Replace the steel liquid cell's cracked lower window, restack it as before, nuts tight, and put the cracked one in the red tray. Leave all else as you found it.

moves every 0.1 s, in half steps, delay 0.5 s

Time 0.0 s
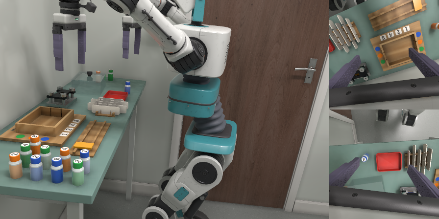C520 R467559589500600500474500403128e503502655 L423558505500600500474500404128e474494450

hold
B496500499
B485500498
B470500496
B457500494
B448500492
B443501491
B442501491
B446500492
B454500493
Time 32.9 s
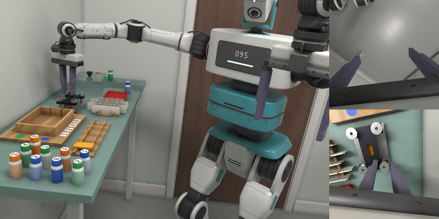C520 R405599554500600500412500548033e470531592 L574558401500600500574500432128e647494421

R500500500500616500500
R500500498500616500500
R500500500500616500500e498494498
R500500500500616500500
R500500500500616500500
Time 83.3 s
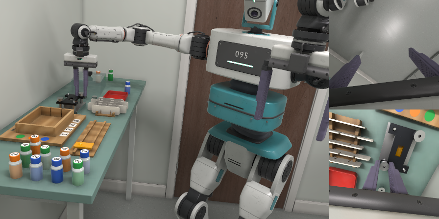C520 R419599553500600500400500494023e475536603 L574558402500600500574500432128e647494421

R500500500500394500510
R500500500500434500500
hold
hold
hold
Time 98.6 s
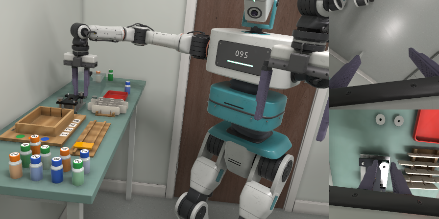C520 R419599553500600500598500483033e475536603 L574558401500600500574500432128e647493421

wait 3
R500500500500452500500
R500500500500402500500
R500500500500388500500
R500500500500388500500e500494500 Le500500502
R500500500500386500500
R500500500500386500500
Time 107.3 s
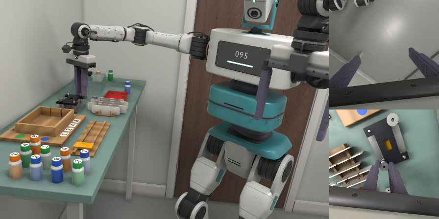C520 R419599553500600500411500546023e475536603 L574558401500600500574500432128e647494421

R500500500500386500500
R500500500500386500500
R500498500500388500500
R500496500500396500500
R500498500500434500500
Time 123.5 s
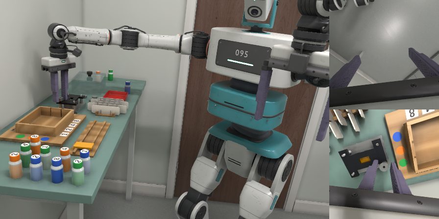C520 R404599531500600500443500418033e466538574 L574558401500600500574500432128e647493421

R500500500500616500500
R500500500500616500500
R500500500500616500500
R500500500500616500500
R500500500500616500500
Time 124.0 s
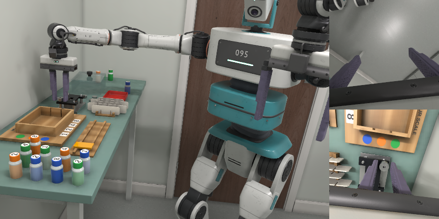C520 R404599532500600500401500516033e465538574 L574558401500600500574500432128e647493421

R500500500500618500500
R500500500502618500500
R500500500502616500500
R500500500500616500500
R500500500500616500500
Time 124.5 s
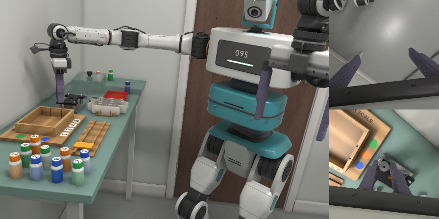C520 R404599531500600500471500596033e465538574 L574558401500600500574500432128e647493421

R500500500500616500500
R500500500500614500500
R500500500502600500500
R500500500502578500467
R500500498500546500500
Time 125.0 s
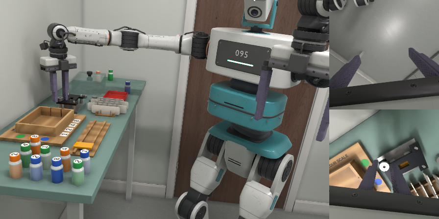C520 R404599531500600500566500575033e465539574 L574558401500600500574500432128e647493421

R500500500500518500500
hold
hold
hold
hold
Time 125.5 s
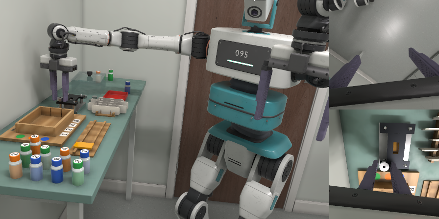C520 R404599531500600500597500477033e465539573 L574558401500600500574500432128e647493421

hold
R500500500500450500500e500490504
R500500500500402500500
R500500500500388500500
R500500500498388500500
R500500500500388500500
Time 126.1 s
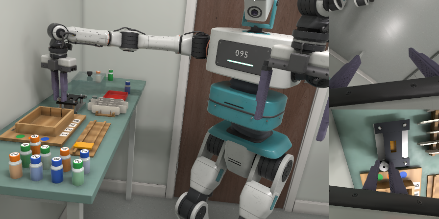C520 R404599531500600500595500469023e465540573 L574558401500600500574500432128e647493421

R500500500500386500500
R500500500500386500500
R500500500500386500500
R500500500500386498500
R500500500500386498500
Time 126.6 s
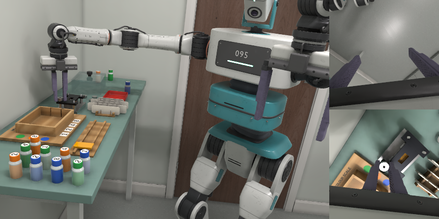C520 R404599532500600500583500556023e465538574 L574558401500600500574500432128e647493421

R500500500500386500500
R500500500500386500500
R500500500500388500500
R500500500500388500500
R500500500500386500500
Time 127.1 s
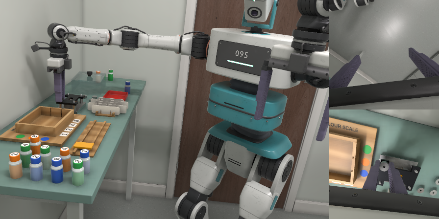C520 R404599532500600500488500599023e465538574 L574558401500600500574500432128e647493421

R500500500500386498500
R500500500500386498500
R500500500500386500500
R500500500500386498500
R500500500500386498500
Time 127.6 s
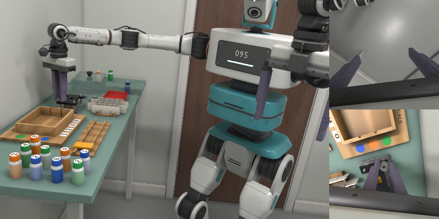C520 R404599532500600500407500536023e466538574 L574558401500600500574500432128e647493421

R500500500500386500500
R500500500500388500500
R500500500500388498500
R500500500500394498510
R500500500500434500500
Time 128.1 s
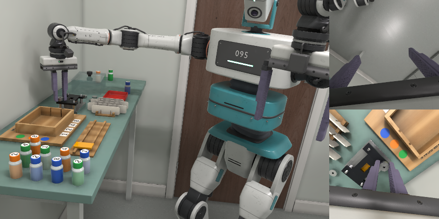C520 R404599532500600500426500433023e465538574 L574558401500600500574500432128e647493421

R500500500500478500500
hold
R500500500500508500500
R500500500500550500500
R500500500500594500500e500494502
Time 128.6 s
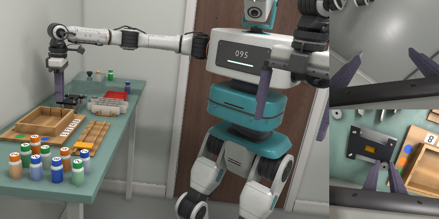C520 R404599532500600500517500401023e465538574 L574558401500600500574500432128e647493421

R500500500500612500500
R500500500500616500500
R502502500500618500500
R502500500500618500500
R500500500500616500500
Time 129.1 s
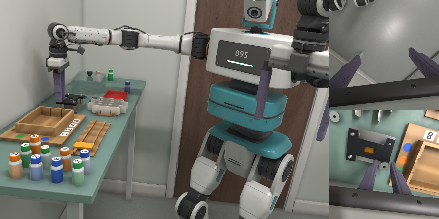C520 R404599532500600500495500400033e465538574 L574558401500600500574500432128e647493421

R498500500500616500500
R500500500500616500500
R500500500500616500500
R500500500500616500500
R500500500500616500500
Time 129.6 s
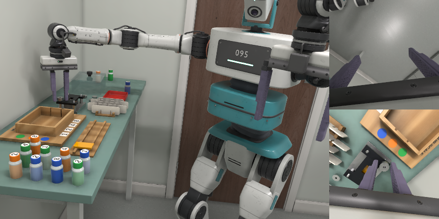C520 R404599532500600500408500461033e466538574 L574558401500600500574500432128e647493421

R500500500500618500500
R500500500500618500500
R500500500502616500500
R500500500502616500500e500496500
R500500498500616500500
